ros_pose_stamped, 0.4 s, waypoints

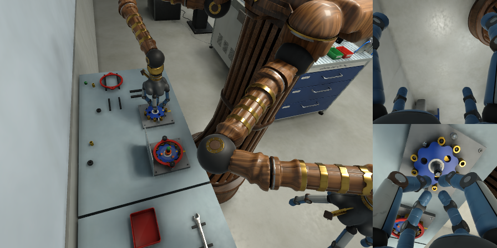R 440 -146 959, 0 0 -100, -86 51 0, 26, tips 0 -22 178, 23 -1 179, 0 23 179, -23 0 179. L 211 687 1110, 0 0 -100, 50 -87 0, 195, tips 0 110 179, 110 0 179, 0 -110 179, -110 0 179. Base. Camera 745 600 1763, -37 -53 -77, -87 48 9
right_pose: {position: {x: 0.4402, y: -0.1461, z: 0.9593}, orientation: {x: -0.493, y: 0.870, z: -0.001, w: 0.000}}
right_gripper: {position: 0.0258}
right_thumb: {thumb_x: 0.0000, thumb_y: -0.0225, thumb_z: 0.1784}
right_index: {index_x: 0.0227, index_y: -0.0006, index_z: 0.1789}
right_middle: {middle_x: 0.0002, middle_y: 0.0230, middle_z: 0.1791}
right_ring: {ring_x: -0.0226, ring_y: 0.0002, ring_z: 0.1785}
left_pose: {position: {x: 0.2108, y: 0.6867, z: 1.1104}, orientation: {x: -0.966, y: -0.257, z: -0.001, w: 0.001}}
left_gripper: {position: 0.1954}
left_thumb: {thumb_x: 0.0000, thumb_y: 0.1097, thumb_z: 0.1788}
left_index: {index_x: 0.1098, index_y: 0.0000, index_z: 0.1788}
left_middle: {middle_x: 0.0000, middle_y: -0.1098, middle_z: 0.1788}
left_ring: {ring_x: -0.1098, ring_y: 0.0000, ring_z: 0.1788}
base: {forward: 0.0000, left: 0.0000, turn_left: 0.000}

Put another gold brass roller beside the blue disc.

right_pose: {position: {x: 0.5885, y: -0.1297, z: 0.9593}, orientation: {x: -0.457, y: 0.890, z: 0.001, w: 0.001}}
right_gripper: {position: 0.0254}
right_thumb: {thumb_x: 0.0000, thumb_y: -0.0217, thumb_z: 0.1784}
right_index: {index_x: 0.0227, index_y: -0.0006, index_z: 0.1783}
right_ring: {ring_x: -0.0221, ring_y: 0.0002, ring_z: 0.1784}
left_pose: {position: {x: 0.2115, y: 0.6870, z: 1.1105}, orientation: {x: -0.966, y: -0.257, z: -0.001, w: 0.001}}
base: {forward: 0.0001, left: 0.0001, turn_left: 0.000}
